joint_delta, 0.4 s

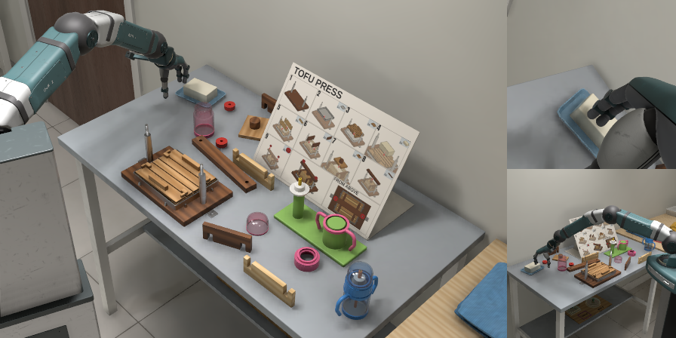R joints 49 70 58 15 0, 567 -551 887, 0 0 -100, 66 -75 0, 76, tips 15 1 124, 21 92 126, 4 93 126. Torso joints 719. Base. Camera -1231 -35 2137, 70 -30 -65, -39 -92 1

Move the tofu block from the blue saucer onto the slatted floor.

R501499502499500501t500500500i500500500m500500500 B591496444
